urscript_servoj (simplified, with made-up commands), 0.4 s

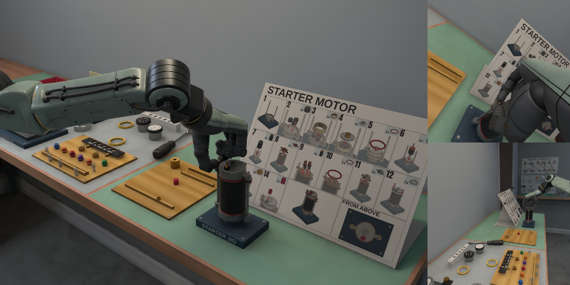R joints 0 22 80 34 -75 -53, 682 131 138, 6 8 -100, 61 79 10, 0, tips 22 42 128, 24 69 131, 8 52 82, -13 50 73. Torso joints 829. Base. Camera 764 -689 580, -10 90 -42, 99 11 -1
servoj([-0.0077, 0.3859, 1.3922, 0.5876, -1.3131, -0.9241])
rq_move(255)
set_thumb([0.022, 0.042, 0.128])
set_index([0.024, 0.069, 0.131])
set_middle([0.008, 0.052, 0.082])
set_ring([-0.013, 0.050, 0.073])
set_torso([0.829])
set_base([0.000, 0.000, 0.0000])

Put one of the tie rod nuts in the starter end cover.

rq_move(245)
set_thumb([0.022, 0.039, 0.128])
set_index([0.023, 0.072, 0.131])
set_middle([0.008, 0.052, 0.083])
set_ring([-0.013, 0.050, 0.074])
set_base([0.000, 0.000, -0.0006])
